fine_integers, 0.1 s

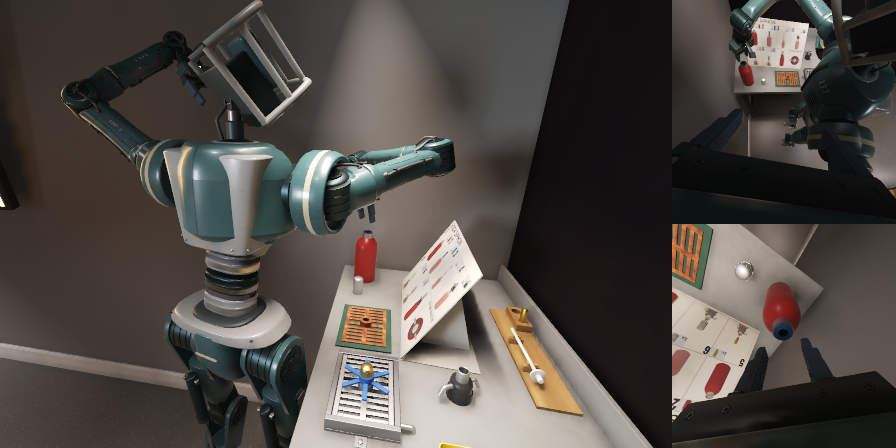R 488 -179 250, 22 -14 -97, 51 86 0, 46. L 239 243 617, 1 -67 -74, -100 1 -2, 110. Base. Camera -542 -486 573, 88 36 -31, 39 -92 4
48827,-17946,24998,7689,27814,-1037,4634,23893,24253,61707,17845,-18151,7008,11000,0,0,0

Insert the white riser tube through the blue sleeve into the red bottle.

48834,-17943,24997,7697,27817,-1061,4634,23893,24238,61712,17847,-18152,7007,11000,-321,320,-118
